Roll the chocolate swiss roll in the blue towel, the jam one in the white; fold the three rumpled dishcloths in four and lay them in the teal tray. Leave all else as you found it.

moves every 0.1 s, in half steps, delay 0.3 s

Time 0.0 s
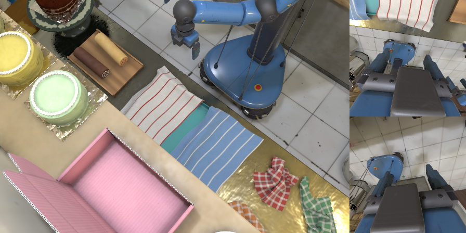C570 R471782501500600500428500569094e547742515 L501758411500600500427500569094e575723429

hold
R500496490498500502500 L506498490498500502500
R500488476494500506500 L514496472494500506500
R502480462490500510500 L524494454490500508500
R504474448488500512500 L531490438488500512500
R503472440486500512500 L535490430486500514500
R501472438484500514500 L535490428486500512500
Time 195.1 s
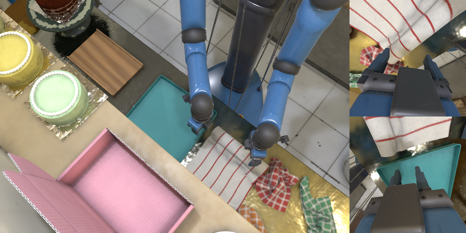C570 R512788338498600495431495428040e509745419 L564791313497600497503503600094e596751386

R476500528 L500508528502466498500
R474500526 L500510526502466500500
R474500526498500502500 L500512524502464500500
R474500526 L498512522502464500500
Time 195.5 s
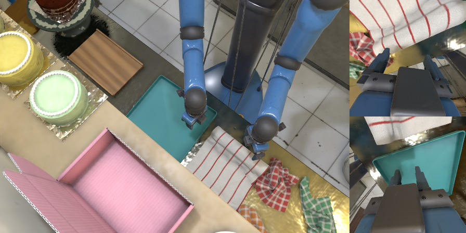C570 R507788344498600497431496428040e508747424 L564792319499600498476502597094e598751391

R476500526 L498514518502466500500
R474500526 L498518514502468500500
R474500528498498502500 L496526510500470500500
R474500526 L494534506500476500500
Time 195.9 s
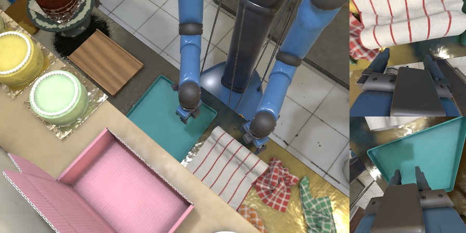C570 R501788350497600496431495428040e507748430 L564794325499600499451501587094e600751395

R476500524 L494544504500482500500
R480500520 L496552502500484500500
R484500516 L498548500500488500500
R490500512500502502500 L498536498500492500500
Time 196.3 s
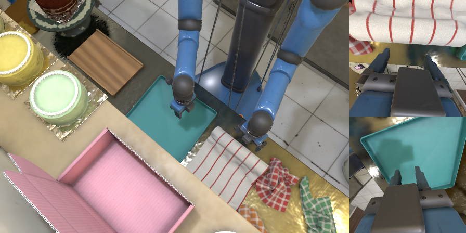C570 R496788356496600495432494427040e506750436 L563800327500600499433500574094e601751397

R494500506 L498518498
hold
hold
hold
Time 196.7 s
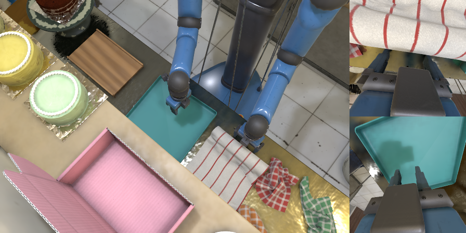C570 R492788360495600495431493428040e506750439 L563810327500600500426500567094e601751397

L494502492
L488502486
L482490482
L482478480
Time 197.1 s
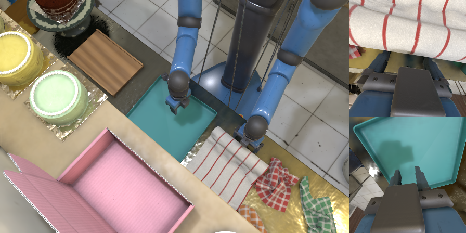C570 R492788360495600495431493428040e506750439 L563811327500600500426500567094e601751397

L482474480
L482472480
L484476484
L486480486
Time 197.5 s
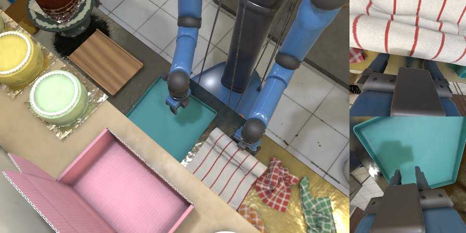C570 R492788360495600495431493428040e506750439 L559808323500600500426500567094e599751393

L486484486
L486484484
L484486484
L482486482
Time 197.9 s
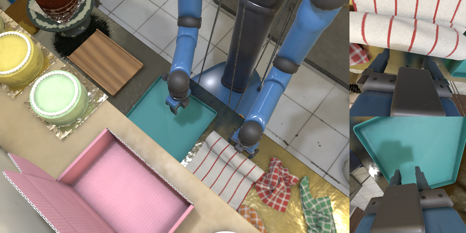C570 R492788360495600495431493428040e506750439 L555803319500600500426500567094e596751389

L482488480
L482488480
L480490480
L482492480
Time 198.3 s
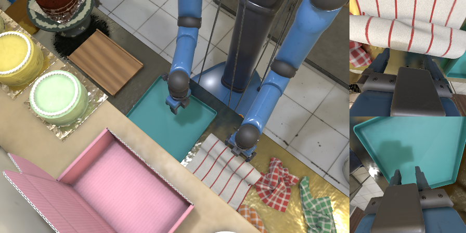C570 R492788360495600495431493428040e506750439 L552800315500600500426500567094e593750384

L488496488
hold
L500500500
hold
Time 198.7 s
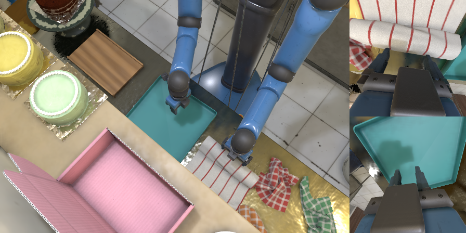C570 R492788360495600495431493428040e506750439 L548798311500600500426500567094e590749379

L502498502
L510496510
L520494520
L522500520
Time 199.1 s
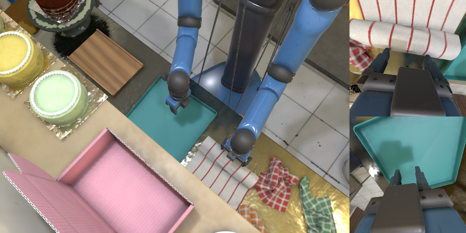C570 R492788360495600495431493428040e506750439 L547798311500600499426500567094e589749378

L518510516
L512530508
L508552504
L506570504
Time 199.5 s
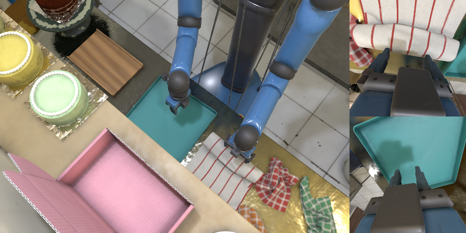C570 R492788360495600495431493428040e506750439 L551798314500600499426500567094e592750382

L506586502
L498508488502500500500
L500506490
hold
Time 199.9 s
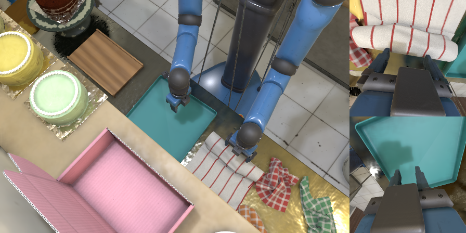C570 R492787362495600494431492428040e506750439 L552798315496600496426500567094e593750384

hold
hold
L506508508504500498500
L502506502
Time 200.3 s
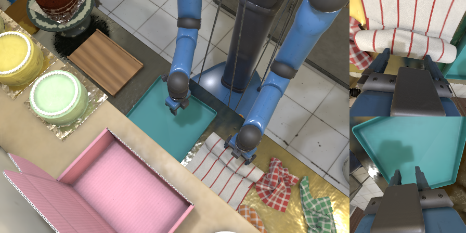C570 R491788359495600496431493428040e506750439 L550798312496600496426500567094e593751384

L500506498
L498504498
hold
hold
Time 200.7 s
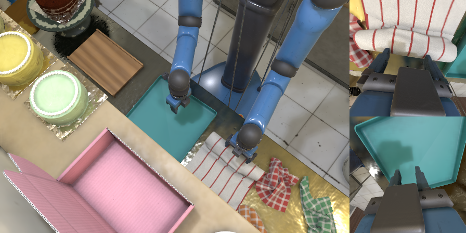C570 R492788360495600495431493428040e506750439 L552798314497600496426500567094e593750384

hold
L502496502504500498500
L502486504506500496500
L504484504506500496500
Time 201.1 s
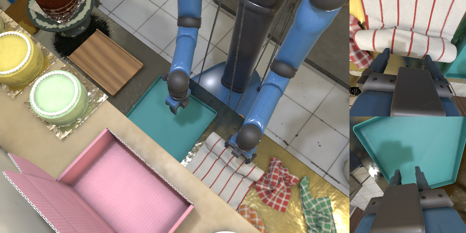C570 R492788360495600495431493428040e506750439 L551798313497600497426500567094e593750383

L508486508504500496500
L512492514
L516498520
L520500522
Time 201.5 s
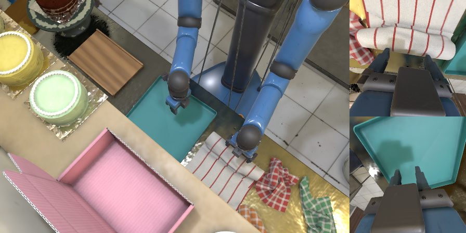C570 R492788360495600495431493428040e506750439 L552795314499600500426499567094e592750382

L522500522
L518500518
L512500514
L506500508
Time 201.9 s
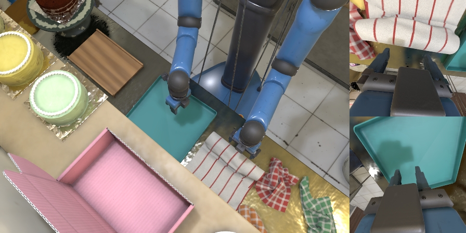C570 R492788360495600495431493428040e506750439 L556795318500600501426500567094e594751386

L502500502
hold
hold
L500502500
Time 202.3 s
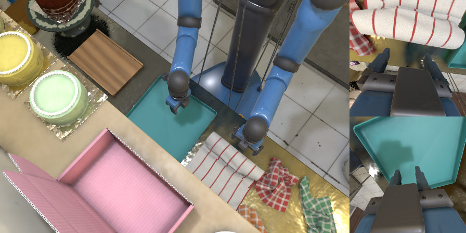C570 R492788360495600495431493428040e506750439 L558795321500600501426500567094e596751389

L500508500
L500510500
L500510502
L500512502
L500512500
L500510500
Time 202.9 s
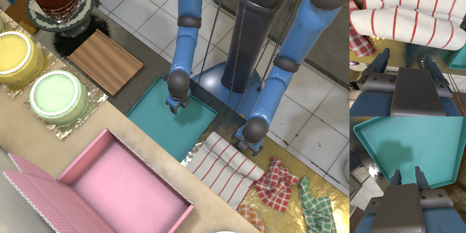C570 R492788360495600495431493428040e506750439 L558796321500600501426500567094e596751389

L500510500
L500512502
L500512502
L500510500
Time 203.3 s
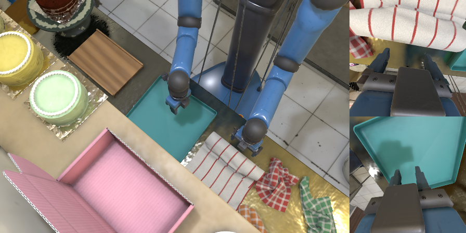C570 R492788360495600495431493428040e506750439 L558799321500600501426500567094e597751390

L500510500
L500512500
L500512500
L500510500
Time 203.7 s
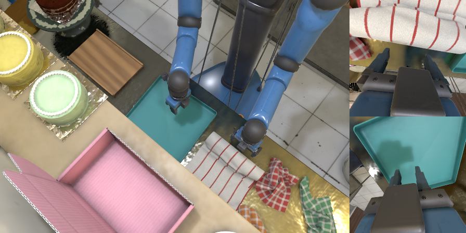C570 R492788360495600495431493428040e506750439 L558801321500600501426500567094e597751390

L500510500
L500510500
L500510500
L500512500
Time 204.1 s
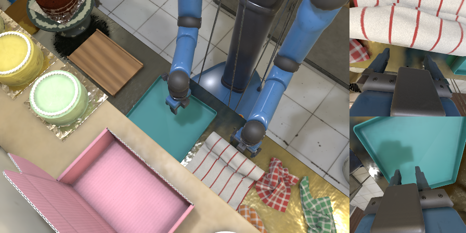C570 R492788360495600495431493428040e506750439 L558804321500600501426500567094e597751390

L500512502
L500510500
L500510500
L500510500
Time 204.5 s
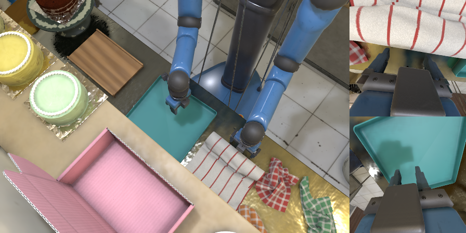C570 R492788360495600495431493428040e506750439 L558807321500600501426500567094e597751390

L500510500
L500510500
L500508500
L500506500
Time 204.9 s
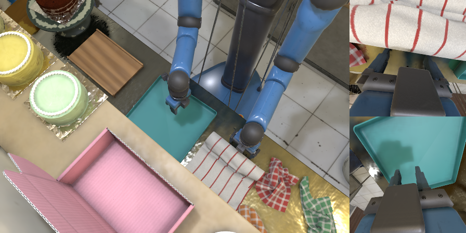C570 R492788360495600495431493428040e506750439 L558809321500600501426500567094e597751390

hold
hold
hold
L498500498
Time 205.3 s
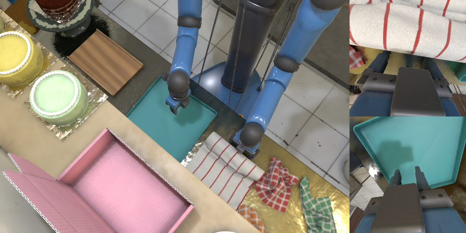C570 R492788360495600495431493428040e506750439 L558811321500600501426500567094e597751390

L494500496
L492500494
L492500492
L494498492
L494494494
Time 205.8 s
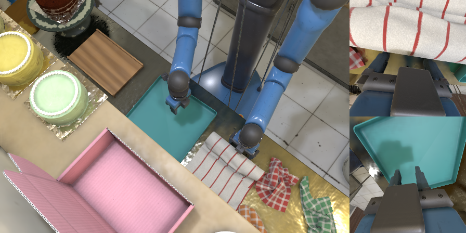C570 R492788360495600495431493428040e506750439 L557811320500600501426500567094e597751390

L494492494
L494492494
L496492496
L494490496
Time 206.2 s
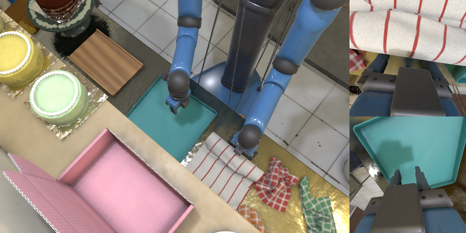C570 R492788360495600495431493428040e506750439 L556810319500600501426500567094e596751388

L494490494
L494492494
L494492494
L494492494
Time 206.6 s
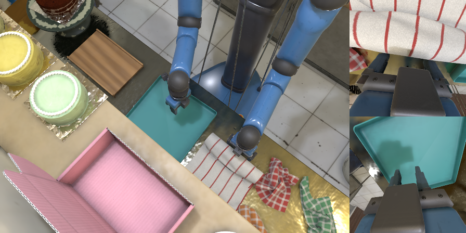C570 R492788360495600495431493428040e506750439 L555808317500600501426500567094e595751386

L496492494
L496492494
L494492494
L494490494
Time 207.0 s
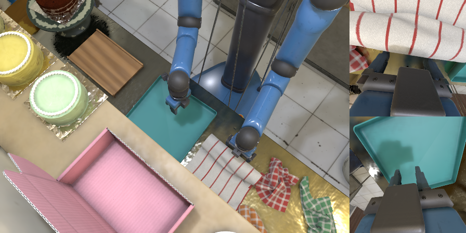C570 R492788360495600495431493428040e506750439 L553807316500600501426500567094e594750385

L494490494
L494492494
L494492494
L496492494
